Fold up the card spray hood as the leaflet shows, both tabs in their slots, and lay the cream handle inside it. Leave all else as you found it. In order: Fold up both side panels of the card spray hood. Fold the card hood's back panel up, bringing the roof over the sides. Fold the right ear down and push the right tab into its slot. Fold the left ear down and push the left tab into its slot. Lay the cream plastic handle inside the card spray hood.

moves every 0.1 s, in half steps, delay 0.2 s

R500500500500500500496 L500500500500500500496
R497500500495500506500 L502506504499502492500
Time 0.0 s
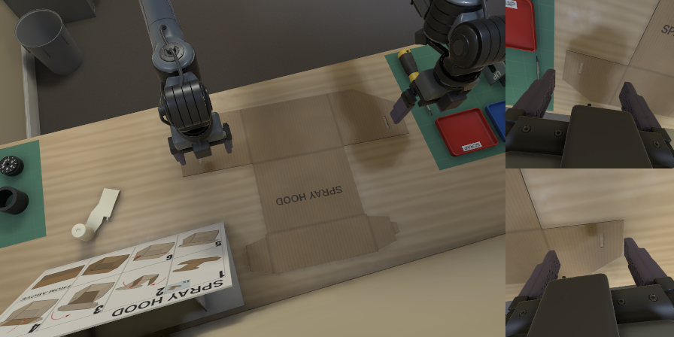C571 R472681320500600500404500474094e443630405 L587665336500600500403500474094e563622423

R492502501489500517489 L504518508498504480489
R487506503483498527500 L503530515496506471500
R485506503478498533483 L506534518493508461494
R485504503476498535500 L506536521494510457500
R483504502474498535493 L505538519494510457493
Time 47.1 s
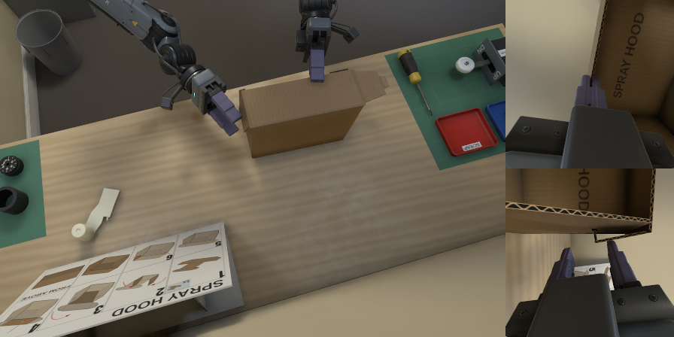C571 R490675334564508423517402504049e395617407 L534661353495500400500600500002e596624448

R514500502
R514500502
hold
hold
R494498498
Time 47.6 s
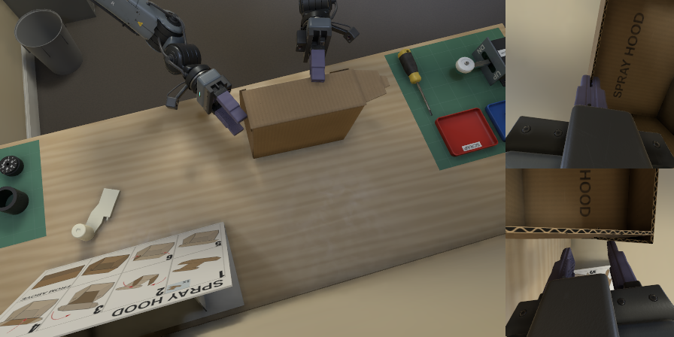C571 R492676334563508423517402504049e397619407 L534661353496500400500600500002e596624449

R482498496
R482500496
R492500498
hold
hold
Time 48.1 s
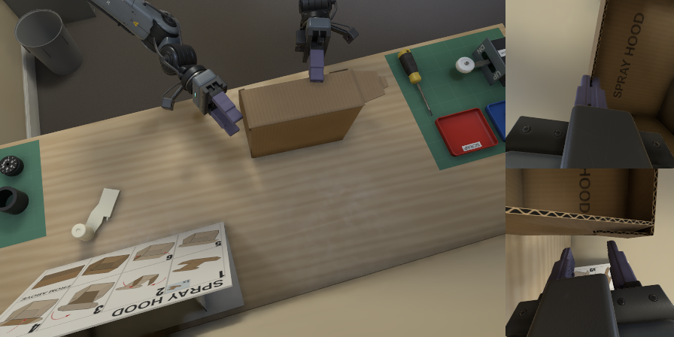C571 R490676334564508423517402504049e395618407 L533661353495500400500600500002e596624448

L500500500500500500517
hold
hold
hold
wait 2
R497500503500500500494 L501500503
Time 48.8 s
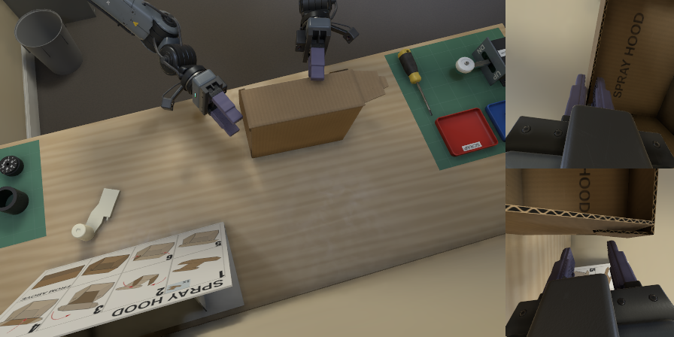C571 R490676334564508423517402504049e395618407 L533661353494500400500600500019e596624448

R486492523501502498500 L502500520
R475482546501504496488 L502500540
R471472571501512492500e474492542 L504500560
R477460585500518485493e485500554 L512500569500498500500
R490456591502522482500e499510563 L529500566501494503500
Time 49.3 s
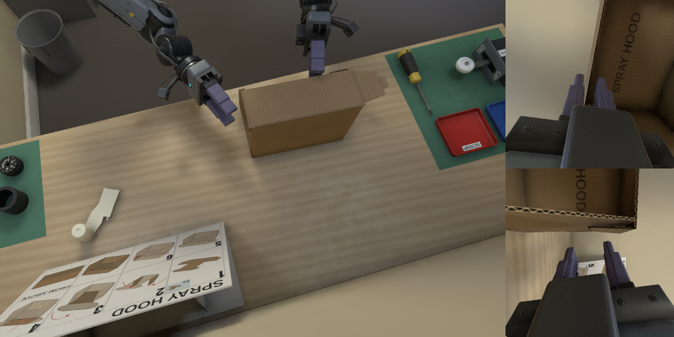C571 R486673341562508422516401503037e392616410 L534661359494500400500600500019e597622451

R504458587502524482500e516520562 L545502556503492505500
R539466569500518485500 L561500538504488508500e514468536
R573476547499512489500 L572500525506484508500e507464542
R592486515 L575500514504484508500e506462542
R597494487499502497497 L576500505504484508500
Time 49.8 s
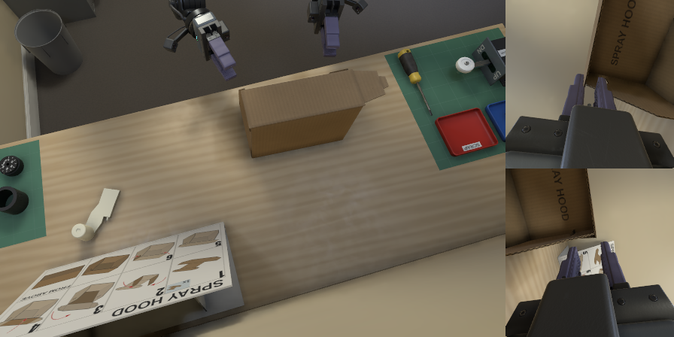C571 R489662362547501412502400500032e393620425 L545661373502503400495600503019e600615461

R584496453500502500497 L573500490504486508500
R568498431 L565500473503490505500
R547500433 L544500466501494503500
R528500450500498500500 L523500467
R512500476 L507500483
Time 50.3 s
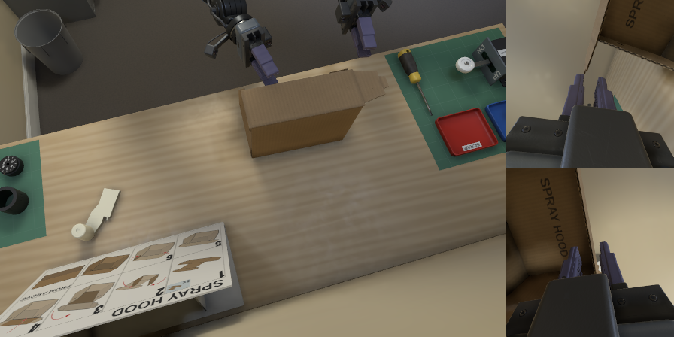C571 R511661352545500411500400500029e412630422 L565661371513506401489599505019e605608466

R502500492 L504500495
hold
R500500500500500500471
R500500500
hold
hold
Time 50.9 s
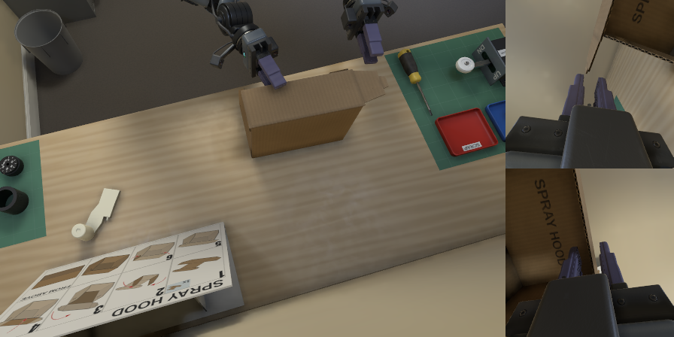C571 R514661348546500411500400500029e416631418 L566661367514507401489599505019e606608464

hold
hold
hold
hold
L505500466501502504500
L509500432499502508500
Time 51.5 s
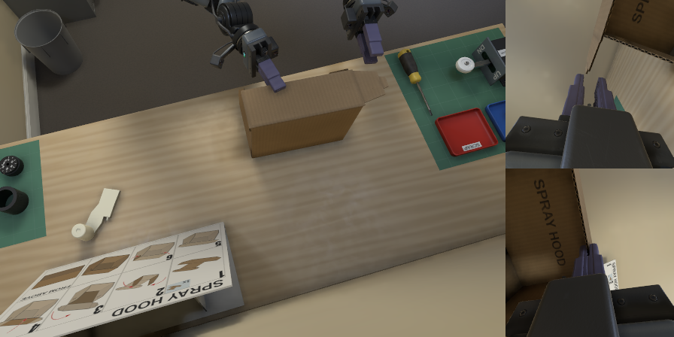C571 R514661348546499411500400500002e416631418 L566661367514507401489599505019e606608464

L512500424498500514500
L508502442497500524500
L503504465495498542500
L499506485494496559500
L497508497492494571500
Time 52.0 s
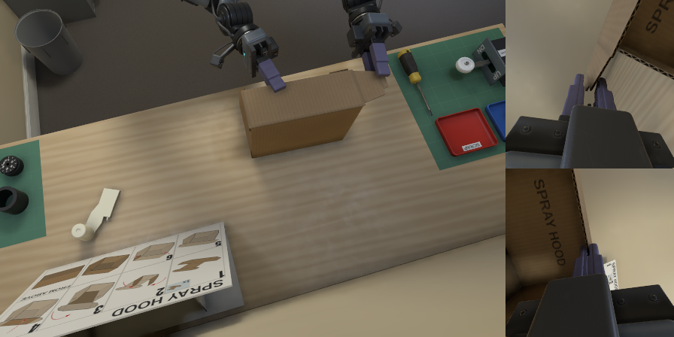C571 R514661348546499411500400501002e416631418 L568661353513506401477597503019e608612457

L497508501491494575500
L496510501490496577500
L496510501490496577500
L494508500490494577500e484504510
L492508499490494577500
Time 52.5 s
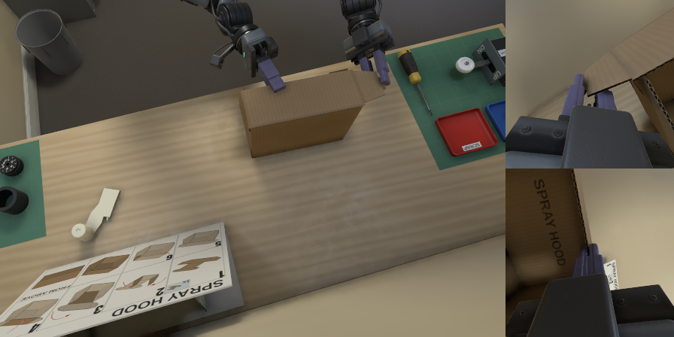C571 R514661348546499411500400501002e415631418 L568663351513507401423564494019e603613460

L487506500492496571500
L484504499493496561500
L484502499495498542500
L484502499498500525500
L487500500500502513500
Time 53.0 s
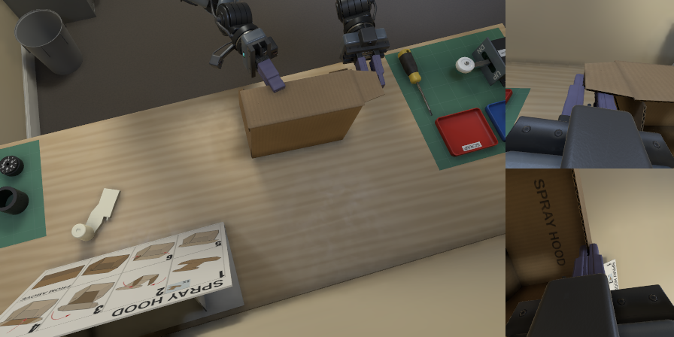C571 R513661348546499411499400501002e415631418 L566665351513507401401501487019e597614463

L492500499500502500500
L506502502503502476500
L515504505506504454500
L522506505509506438500
L524506503510506428500
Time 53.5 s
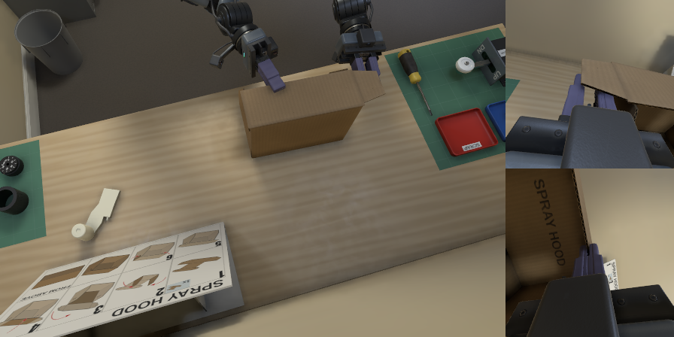C571 R514661348545499411500400501002e415631418 L564666351513507401401497487019e596615463

L526504504510506423500
L530502505510504421500
L530494505510504423500
L528486505510506423500e539486483
L524480503510506423500e542484482
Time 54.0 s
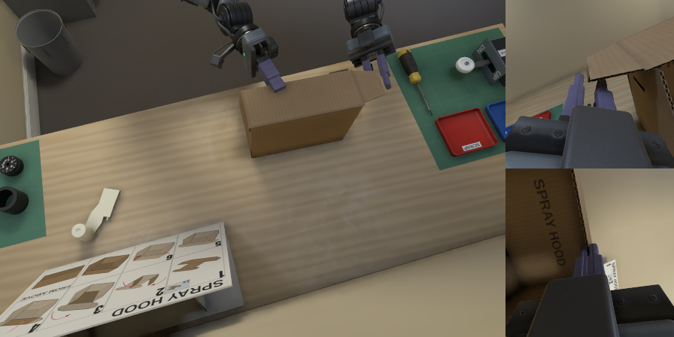C571 R514661348546499411500400501002e415631418 L570667352512507401416554493019e604613460

L517474499508504423500
L504472493503496423500
L494472486497488430500
L483484488497490457500
L479496493
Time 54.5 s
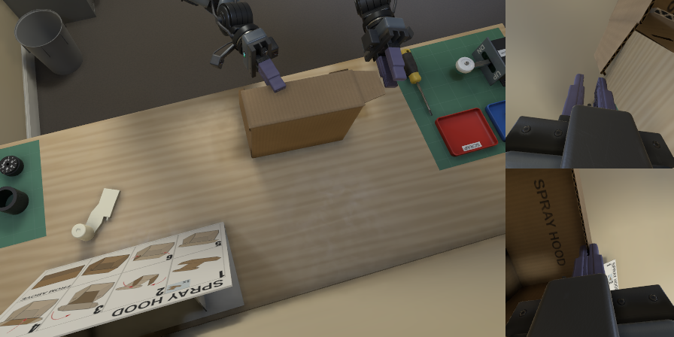C571 R514661348546499411500400501002e415631418 L577661352515505401481598502019e611611456

L480500496
L480502496
L482502496
L484500497500500500481
L490500499
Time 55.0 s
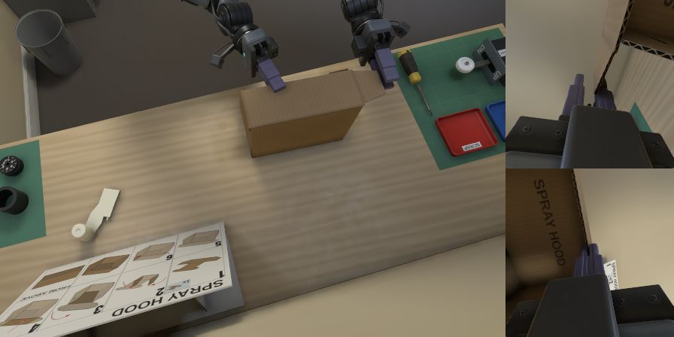C571 R514661348545499411500400501002e415631418 L572659350520500402500600500019e605616455

L496502501
hold
hold
hold
hold
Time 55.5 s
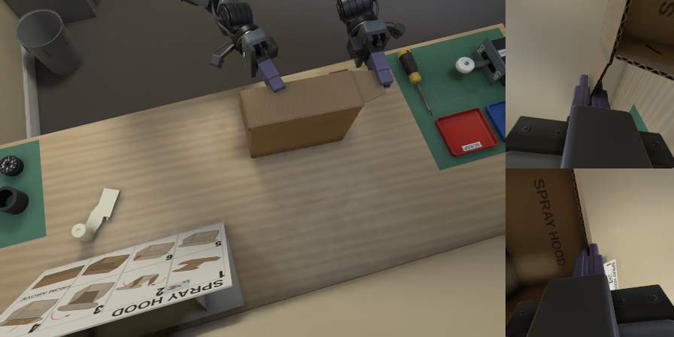C571 R514661348545499411500400501002e416631418 L570660350520500402500600500006e603617455

L500502500
L500504500
L500506500
hold
hold
